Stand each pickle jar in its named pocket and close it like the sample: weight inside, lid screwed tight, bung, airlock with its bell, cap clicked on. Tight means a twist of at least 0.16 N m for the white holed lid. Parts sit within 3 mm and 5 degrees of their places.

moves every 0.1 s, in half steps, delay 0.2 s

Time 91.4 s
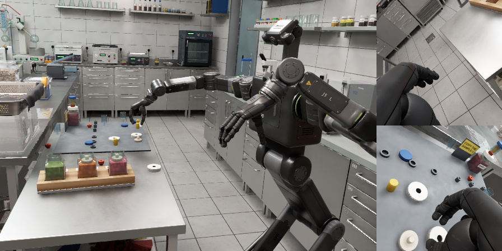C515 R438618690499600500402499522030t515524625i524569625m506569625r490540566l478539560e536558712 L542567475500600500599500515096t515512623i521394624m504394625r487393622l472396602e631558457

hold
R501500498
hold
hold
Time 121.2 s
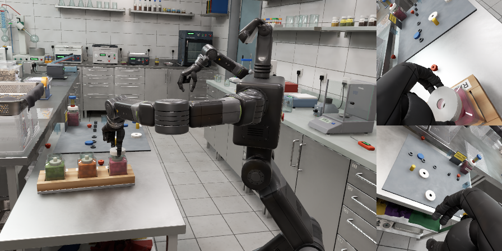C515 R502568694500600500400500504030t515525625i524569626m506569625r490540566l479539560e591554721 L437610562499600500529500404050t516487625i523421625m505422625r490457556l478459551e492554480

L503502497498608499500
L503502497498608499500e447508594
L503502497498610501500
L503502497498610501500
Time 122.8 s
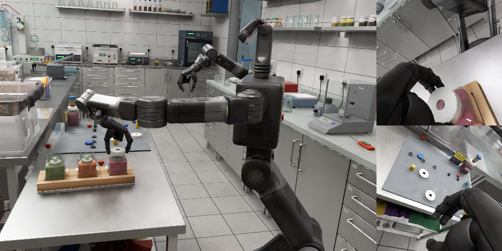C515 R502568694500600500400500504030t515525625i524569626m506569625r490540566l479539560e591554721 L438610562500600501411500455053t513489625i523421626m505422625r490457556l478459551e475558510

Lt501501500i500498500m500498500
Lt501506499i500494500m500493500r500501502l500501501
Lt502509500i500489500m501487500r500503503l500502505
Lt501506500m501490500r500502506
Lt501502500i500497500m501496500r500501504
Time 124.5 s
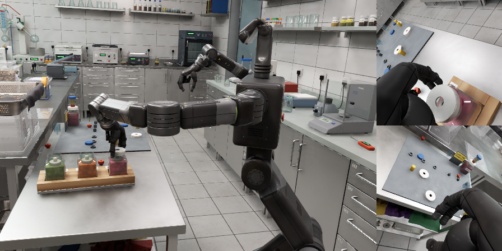C515 R502568694500600500400500504030t515525625i524569626m506569625r490540566l479539560e591554721 L437610561500600499491499400073t515497624i523410626m506409625r490460566l478461560e487556485

L502498499501418502500
L502498499500420500500
L501498502500418500500
L500498500500416500500
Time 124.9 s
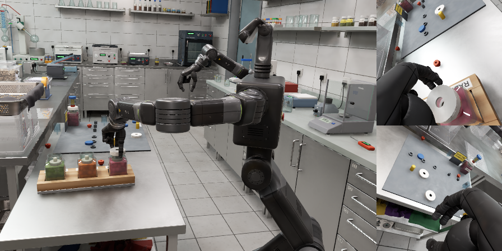C515 R502568694500600500400500504030t515525625i524569626m506569625r490540566l479539560e591554721 L437610561500600499544499410073t515497624i523410626m506409625r490460566l478461560e493551478

L500498500501410502500
L500498500501402502500
L498498501500394500500
L498498501500392500500e449490572
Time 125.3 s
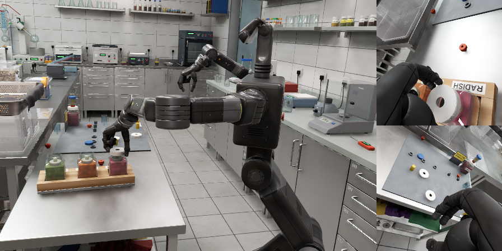C515 R502568694500600500400500504030t515525625i524569626m506569625r490540566l479539560e591554721 L437610561501600499589499454073t515497624i523410626m506409625r490460566l478461560e492550479

L500500500500392500500
L500498500498392501500
L502500499498412499500
L502498499498452499500
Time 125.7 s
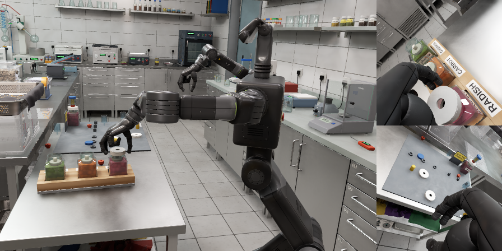C515 R502568694500600500400500504030t515525625i524569626m506569625r490540566l479539560e591554721 L437610562500600500599500515073t515497624i523410626m506409625r490460566l478461560e484549491

hold
hold
hold
Lt500496500i500501500m500503500
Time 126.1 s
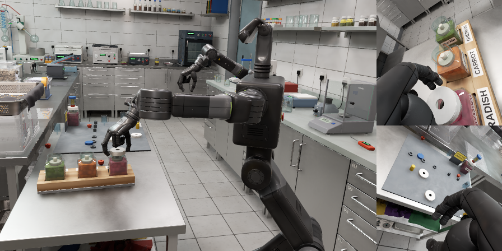C515 R502568694500600500400500504030t515525625i524569626m506569625r490540566l479539560e591554721 L437610562500600500581500559073t515497624i523410626m506409625r490460566l478461560e479550501

Lt500491500i500507500m500508500
Lt500487500i500511500m500512500
Lt500488500i500511500m500512500
Lt500501500i500511500m500511500
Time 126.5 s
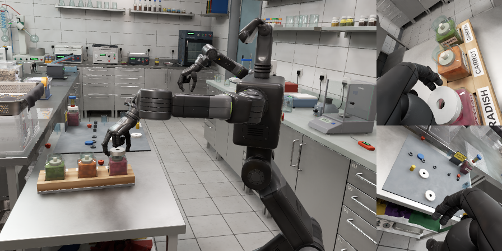C515 R502568694500600500400500504030t515525625i524569626m506569625r490540566l479539560e591554721 L437610562500600500581500559069t515495624i523411626m506411625r490460566l478461560e479550501

Lt501493500i500503500m500504499
Lt502472495i499510498m500510496r500500498l501500498
Lt504454487i498517496m499517494r500500497
L501498498500506500500t504453484i498521495m499520493l501500497
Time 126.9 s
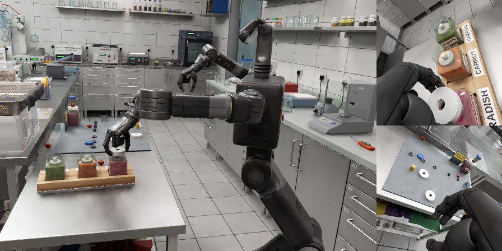C515 R502568694500600500400500504030t515525625i524569626m506569625r490540566l479539560e591554721 L437610562500600500581500559055t515491624i524421626m506421626r490460566l478461560e479550501

L501498498500540500500t505453483i498525494m500524492r500500497e514490471
L499498496500578500500m500525492r500500497l501500498
L501500496502602499500r500500497l500500498
L501500496502606499500r500500497l500500498e551502413
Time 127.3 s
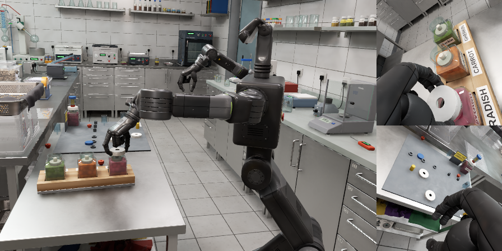C515 R502568694500600500400500504030t515525625i524569626m506569625r490540566l479539560e591554721 L437610562501600499583500556051t515486624i524420625m505420625r490460563l479461557e480549499

L503500497502608499500
L504500499501608502500t503454484r499499497l500499498
Re498500501 L502500499502598501500e535498458
L502500499502588499500
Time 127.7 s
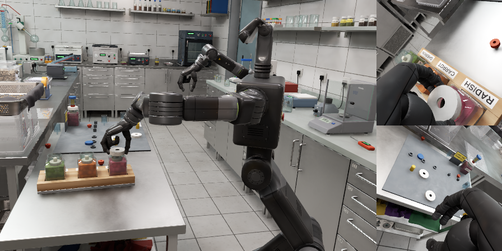C515 R502568694500600500400500504030t515525625i524569626m506569625r490540566l479539560e592554721 L437610561501600499599499483051t516486624i524420625m506421625r491460559l479461554e489549484

L502500499502580499500r500499499l500499498
L502500499502578499500
L502500499502578499500
L502500499500582500500r500498499l500499500e486512515
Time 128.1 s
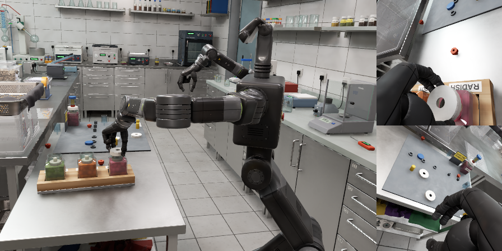C515 R502568694500600500400500504030t515525625i524569626m506569625r490540566l479539560e591554721 L437610561500600499570499429051t516486624i524420625m506421625r490459557l478459552e494549478

L502500499500584500500
L502500499500590500500
L504500499500598500500e458520555
L503500497500606500500
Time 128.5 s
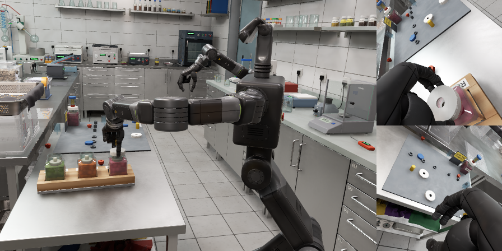C515 R502568694500600500400500504030t515525625i524569626m506569625r490540566l479539560e592554721 L437610562500600499523499403051t515486624i524420625m505421625r490457556l478458551e491552481

L503500497500608500500
L503500497500608500500e450506595
L503500497500610500500
L503500497500598500500
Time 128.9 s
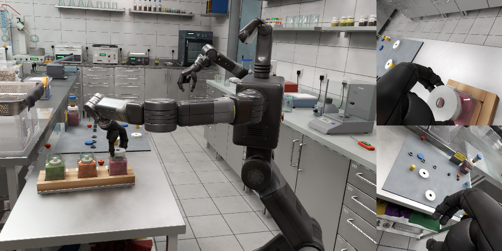C515 R502568694500600500400500504030t515525625i524569626m506569625r490540566l479539560e591554721 L437611562499600500456500410051t515486624i524420625m505421625r490457556l478458551e482556493

L503500497499564498500
L503498497498526499500
hold
hold
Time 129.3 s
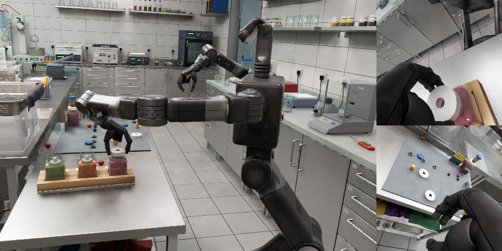C515 R502568694500600500400500504030t515525625i524569626m506569625r490540566l479539560e592554721 L437611562500600501412500453051t515486624i524420625m505421625r490457556l478458551e476557510

Lt504455485i497524495m500523493
Lt501477496i499512499m500511498
Lt501500500i501500500m500501500
Lt500501500i501499500m500499500
Lt500501500i500498500m500498500
